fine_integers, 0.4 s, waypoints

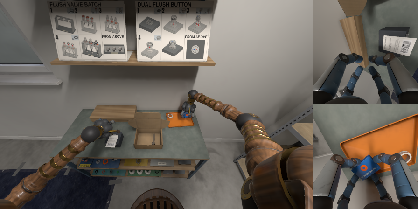R 785 -408 86, 8 -2 -100, 91 41 6, 50, tips 0 -34 177, 44 -1 179, 0 35 177, -44 -1 179. L 626 308 235, 68 9 -73, -60 -51 -62, 32, tips 0 26 179, 25 0 178, 0 -26 179, -26 0 179. Base. Camera 119 -11 916, 71 -9 -70, -13 -99 0
78490,-40816,8599,16709,25668,350,5015,0,-3440,17693,4404,-115,17867,43,3535,17738,-4437,-59,17860,62622,30772,23493,-22608,12389,-8243,3180,0,2556,17885,2545,0,17842,0,-2585,17883,-2575,1,17884,0,0,0

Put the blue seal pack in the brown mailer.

69086,-34021,17849,14245,23261,2325,3523,0,-2731,17406,2531,-32,17226,34,2244,17184,-2571,-18,17225,62605,30760,23471,-22616,12387,-8230,3187,0,2577,17894,2582,0,17859,0,-2621,17836,-2604,1,17837,-15,24,3
